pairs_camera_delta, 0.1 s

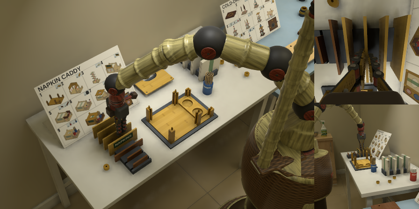R -160 106 1723, -1 66 75, -64 -58 50, 5. Base. Camera 1447, 0 -66 -75

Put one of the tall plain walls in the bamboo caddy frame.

position x=+0 y=-1 z=-1 rotation rx=+0.0 ry=-0.1 rz=+0.0 grip=-5 | base forward=+0 left=+0 turn_left=+0.0
